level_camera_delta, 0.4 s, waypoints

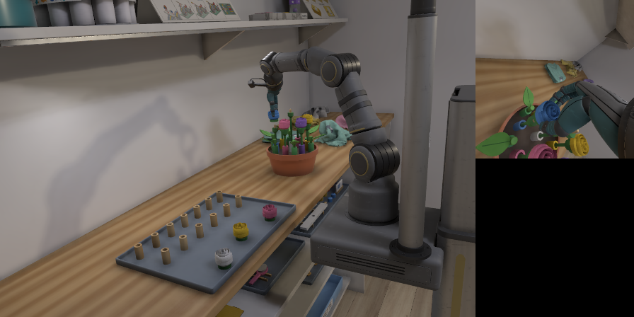R 113 288 1477, 1 100 -1, 16 1 99, 36, tips 13 14 104, 20 64 105, 5 63 105. Base. Camera 524, -2 30 95, 100 8 0

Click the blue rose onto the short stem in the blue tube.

R502506498500500502485t502530491i498485496m501486495 B500500500
